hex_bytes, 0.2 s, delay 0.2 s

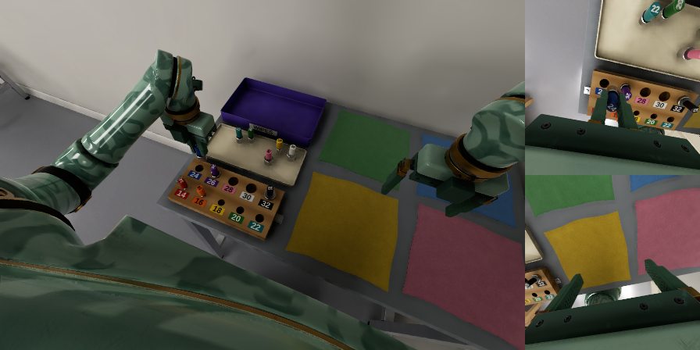R 305 396 185, 0 100 0, 92 0 -40, 110. L -164 461 356, 0 100 0, 92 0 -39, 18. Base. Camera 578, 0 86 52, 100 0 0

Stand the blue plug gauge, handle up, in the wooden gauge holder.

8008008008008008000007ED7E78CE800800800DDC800800800
